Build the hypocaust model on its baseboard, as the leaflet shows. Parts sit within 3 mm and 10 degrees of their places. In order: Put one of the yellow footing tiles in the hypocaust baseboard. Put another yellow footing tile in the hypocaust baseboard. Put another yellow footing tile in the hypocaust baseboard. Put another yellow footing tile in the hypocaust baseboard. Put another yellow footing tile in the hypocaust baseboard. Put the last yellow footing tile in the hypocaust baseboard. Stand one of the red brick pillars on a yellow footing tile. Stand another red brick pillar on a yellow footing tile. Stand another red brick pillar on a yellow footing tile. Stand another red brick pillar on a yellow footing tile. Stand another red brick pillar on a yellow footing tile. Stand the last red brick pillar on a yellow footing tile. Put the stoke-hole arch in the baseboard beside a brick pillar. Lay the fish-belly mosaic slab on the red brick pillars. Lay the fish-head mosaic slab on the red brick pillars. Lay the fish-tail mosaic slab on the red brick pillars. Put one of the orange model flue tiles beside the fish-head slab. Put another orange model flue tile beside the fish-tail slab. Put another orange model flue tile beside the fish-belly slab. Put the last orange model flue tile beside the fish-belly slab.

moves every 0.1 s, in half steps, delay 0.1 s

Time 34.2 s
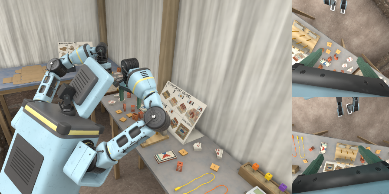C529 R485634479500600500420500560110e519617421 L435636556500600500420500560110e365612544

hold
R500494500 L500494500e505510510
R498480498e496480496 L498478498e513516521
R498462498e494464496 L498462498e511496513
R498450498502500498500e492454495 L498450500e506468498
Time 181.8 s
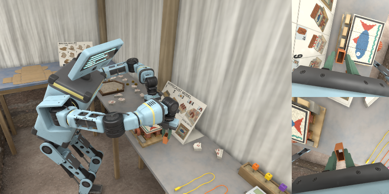C529 R538682473500600500591500459023e471636436 L523688546513597479414500449038e480631626

R500500596500442500500 L493474548504510500500
R499500602500438498500 L485500573508514501500e475494546
R501502604500438498500 L476516591510516503500
R501502604502438500500 L468522594512518503500
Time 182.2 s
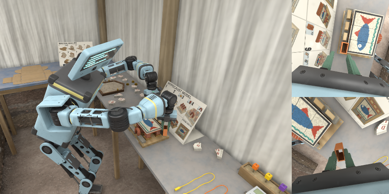C529 R538682492500600500600500499023e475637448 L521683556511598482411502455038e476629633

R500502598500440500500 L462524596512518503500
R500504588500444498500 L458524595512518505500
R500510562500462498500 L462524596510518505500
R500514534500480500500 L474524594510516505500e450512555
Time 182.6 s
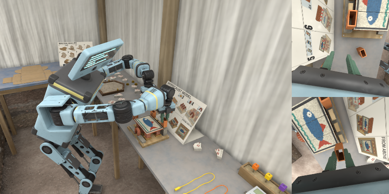C529 R538683513501600500591499542023e478637466 L513687577507599488405503468038e467632647

R501510512500492500500 L496524594512516505500
R502504502 L518522589512516505500
L537524581510516505500
R500500500 L546526567508516505500
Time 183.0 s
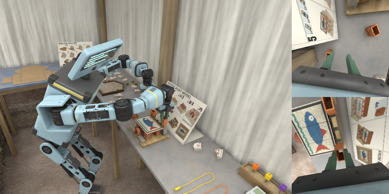C529 R538685518501600500586499550023e478638470 L512693597503600495402502480038e459635656

L537524547506510502500
L523522524504504500500
L509512509502502500500
hold
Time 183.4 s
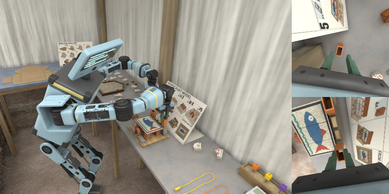C529 R538685518501600500586499550023e478638470 L519698607500600499401500488038e459638656

hold
R500508504 L502508500
R500516506 L504520502502498500500
R500520504500500502500 L504538504
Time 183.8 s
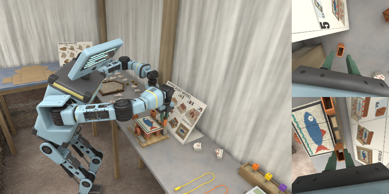C529 R538686518501600500586499550023e478638470 L520699608500600500401500488038e460638656

R500520502 L504550502e504514498
R498520500 L502548500e504512498
R498518500500500500510 L500538500500500498478e502508498
L498526500
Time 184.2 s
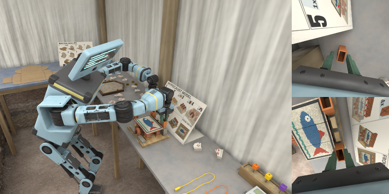C529 R538691519500600500586500550024e478641470 L520709608500600500401500487038e461641655

L500516500
hold
hold
hold
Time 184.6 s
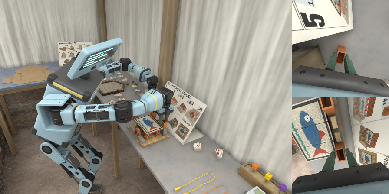C529 R538691519500600500586500550033e478641470 L520710608501600500401501487023e461641655

hold
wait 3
R504502502
hold
hold
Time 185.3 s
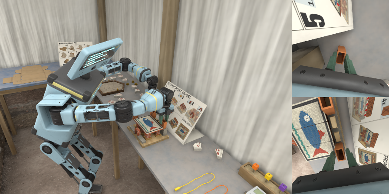C529 R538691519500600501587499550033e478641471 L520710608501600500401501487023e461641655

hold
R502490500 L498502502
R502478500 L498486502
R500462498 L496454500
R497454490 L488428493500498500500
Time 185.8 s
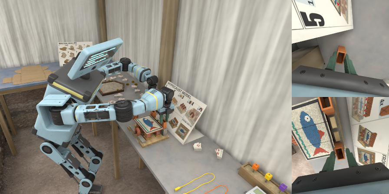C529 R539689519500600500587500550033e478640471 L520709608501600500401501487023e461641655

R494464474 L467430478500494502500
R491484455 L448444461500490502500
R488502437 L442454444500488500500
R485512423 L442458432500488500500e505474488
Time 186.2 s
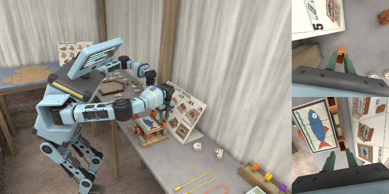C529 R537682514500600500586499550033e477636465 L514696604500600500401501483023e458637657

R483520417 L455460419500488502500e522468473
R482522415 L474462412500486502500e537466456
R484520415 L500462410500486500500
R483518417 L522460409498486500500
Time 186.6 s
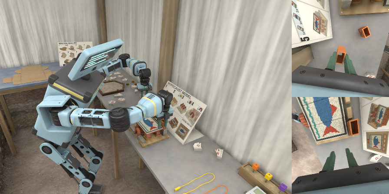C529 R534686496501600500586499550033e475639446 L504687587500600501404501474023e462631652

R481526417 L536462412498488502500
R483522417 L546462417500488500500
R483522417500500502500 L551464419500486498500
R483520419 L555470419500486498500e538478410
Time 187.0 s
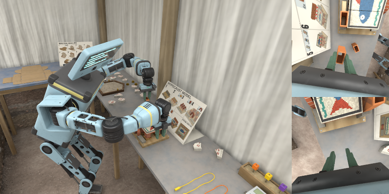C529 R530690478501600500586499550033e469642430 L511678568500600500407500464023e473625635

R483520425e469504448 L556482415500488500500e534484406
R486516435 L552492413500488500500
R491510453 L544500415498488498500
R494508472 L537506420498488498500
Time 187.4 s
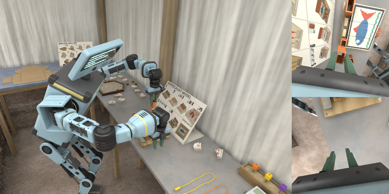C529 R527694462500600500587500550033e462643419 L523674550500600501411500455023e481622614

R497504488 L524512443
L510514467500496498500
L503510486
hold
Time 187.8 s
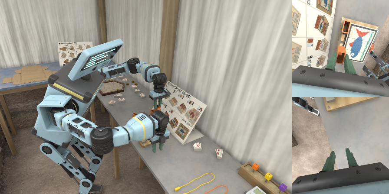C529 R526695458500600500586500550033e461644417 L528676537501600500414501450023e484624601

hold
hold
hold
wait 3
L498512504
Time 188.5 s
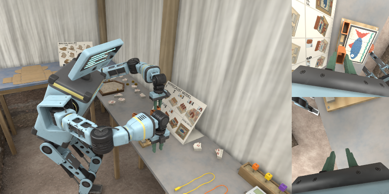C529 R526695458500600500587500550033e461644417 L528676537501600500414501449023e484624600

L497526508
L498544506
L500556502
L500552500
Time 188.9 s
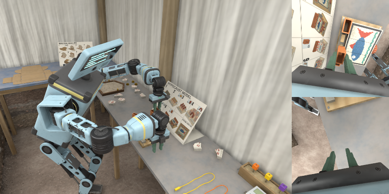C529 R526695458500600500586500550033e461644417 L527683538501600500414501449023e485626602

L502534500
L500524500
L500520500500500498510
L500512500
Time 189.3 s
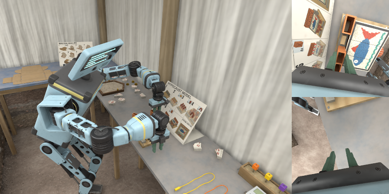C529 R526695458500600500586500550033e461644417 L528691538501600500414501449023e486631602

L500504500500500500500
hold
hold
hold
L500486500
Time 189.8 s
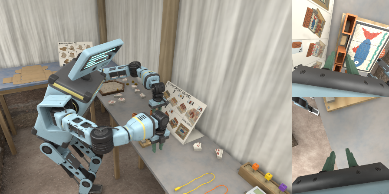C529 R526695458500600500587500550033e461644417 L528692538502600500414501449033e486631603

L498470502500498500505
L490454505500496500500
L477452515500492500500e489466521
L454470529500484500500e483466547
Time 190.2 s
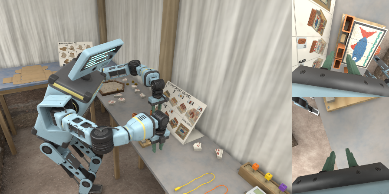C529 R526695458500600500587500550033e461644417 L526684538502600500415501448038e485628603

L431494546500476502500
L416510555500472502500
L412522556500472502500
L412532554500472502500
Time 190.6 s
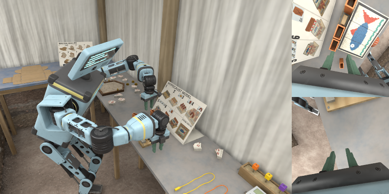C529 R526695458500600500586500550033e461643417 L511684548501600500425501433038e481623617

L417542551500472502500
L423548549500472502500e474510560
L431550544500474502500e477510551
L452540529500482502500
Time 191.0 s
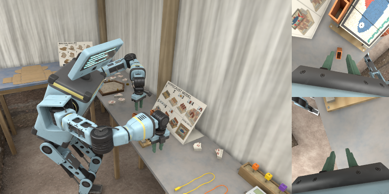C529 R526695458500600500587500550033e461643417 L494693559501600500441501419038e476625632

L473528516500492502500
L489516507
L498506502
hold
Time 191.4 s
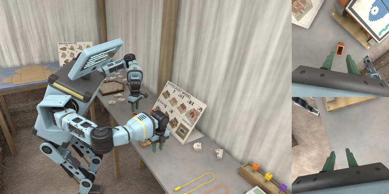C529 R526695458500600500587500550033e461643417 L488698563500600500446500416038e473627636

hold
L502508498
L504520498
L504538498
L504550500
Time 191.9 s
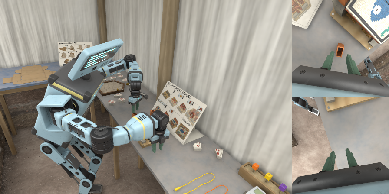C529 R526695458500600500587500550033e461643417 L489701562500600500446500416038e474628636

L502546500
L500536500500498498478
L500524500
L500516500
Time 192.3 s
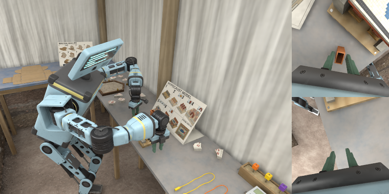C529 R526695458500600500586500550033e461643417 L489710562501600500446501416028e476633635

L500508500
hold
hold
L500508500500500500504
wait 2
L500494500e500490500
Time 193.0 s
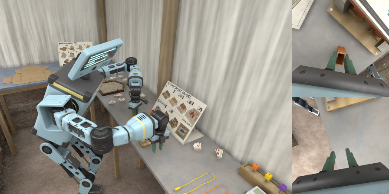C529 R526695458500600500587500550033e461643417 L489711563501600500446501416023e476634635

L502474498500502500500e496482498
L507440492500504500500e494470496
L511418483500506500500e495458490
L526414464500514500500
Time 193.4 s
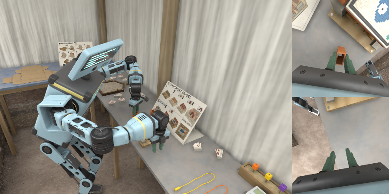C529 R526695458500600500587500550033e461644417 L490702561501600500445501417023e475630635

L544422445500520500500
L554432435500522500500
L558438434500522500500
L566446434500522500500
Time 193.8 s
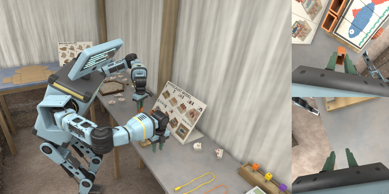C529 R526695458500600500587500550033e461644417 L500686550501600500433501426023e478623625

L574454435500522498500
L582462439500522498500
L588470446500524498500e516500413
L591484452498522498500e514510415
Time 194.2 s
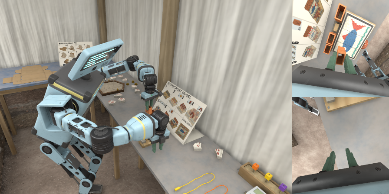C529 R526695458500600500587500550033e461643417 L516676536500600500422500438023e483621608

L587496460498520498500e509516418
L566510472500514498500e506522436
L541516487500508498500e504518462
L518512495
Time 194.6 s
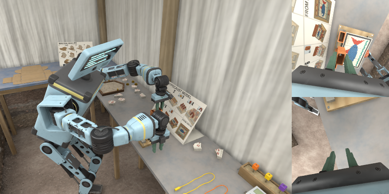C529 R526695458500600500587500550033e461644417 L532676528500600500414500449023e485624590

L506504500
hold
hold
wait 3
L500514500
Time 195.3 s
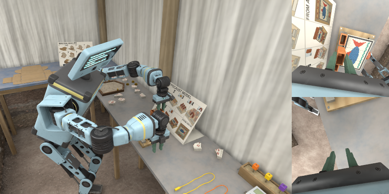C529 R526695458500600500587500550033e461643417 L533677528501600499414501449023e485626589

L500528498
L502546498
L502554500
L500548502
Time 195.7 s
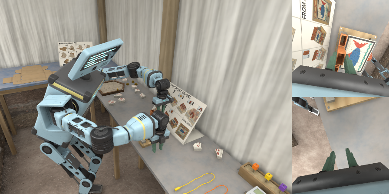C529 R526695458500600500587500550033e461643417 L533682528501600499414501449023e486628589

L500530500
L500522500
L500518500500500500510
L500512500
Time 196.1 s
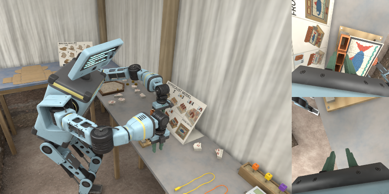C529 R526695458500600500587500550033e461643417 L533690528501600500414501449023e487632589

hold
hold
hold
hold
R500500500500500500540 L500488500
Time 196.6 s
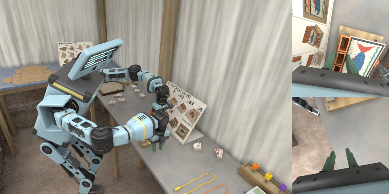C529 R526695458500600500587500550033e461643417 L533692528501600500414501449033e487633589

R500500500500500500540 L500472502500500500540
R500500500500500500540 L496456506500500500540
R500500500500500500530 L487448515500500500540
L468462536500500500532
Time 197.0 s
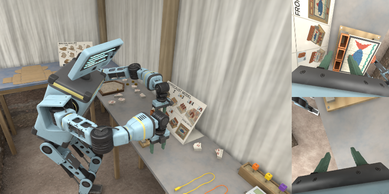C529 R526695458500600500587500550071e461643417 L533685529501600500414501449055e486631590

L450482555
L439494570
L433496574
L431498576e472484598
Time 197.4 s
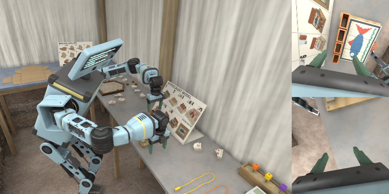C529 R526695458500600500586500550080e461643417 L522681541502600499414501449080e484626606

L431500576
L431500576
L431498576
L435498572502500504500
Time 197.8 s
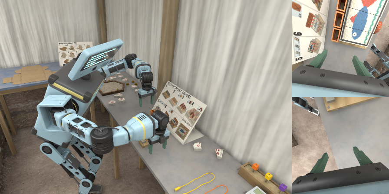C529 R526695458500600500587500550080e461644417 L507681557502600499414501449080e478623626

L442500564
L457500547
L472500530
L487500513
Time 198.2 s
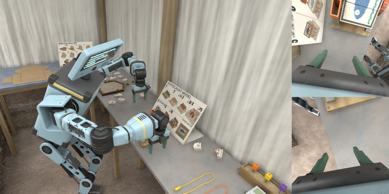C529 R526695458500600500587500550080e461644417 L496681569500600500414500449080e470624641

hold
L500500500
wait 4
R498500500
hold
